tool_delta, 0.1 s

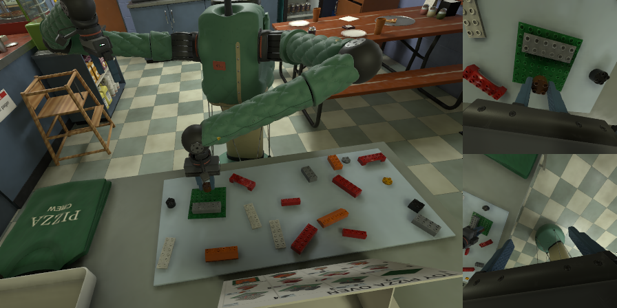R -450 330 818, 0 100 0, -73 0 68, 110. L -137 654 573, 0 100 0, -100 0 -1, 30. Base. Camera 715, -5 66 75, 100 8 0

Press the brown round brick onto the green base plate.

R500500500 L501500499500500500470 B500500500
